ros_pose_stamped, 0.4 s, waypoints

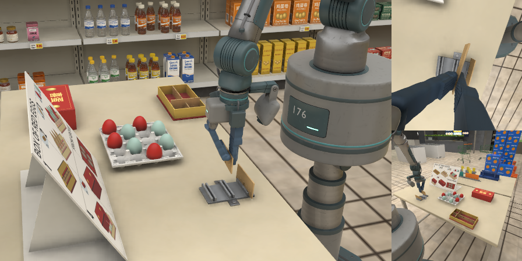R 562 85 92, 0 0 -100, -88 47 0, 2. Base. Camera 1330 829 673, -60 -67 -43, -76 65 2
pose: {position: {x: 0.5618, y: 0.0851, z: 0.0919}, orientation: {x: -0.514, y: 0.858, z: -0.001, w: 0.000}}
gripper: {position: 0.0017}
base: {forward: 0.0000, left: 0.0000, turn_left: 0.000}

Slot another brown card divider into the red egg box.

pose: {position: {x: 0.4924, y: -0.0679, z: 0.1011}, orientation: {x: -0.312, y: 0.950, z: 0.000, w: -0.003}}
gripper: {position: 0.0000}
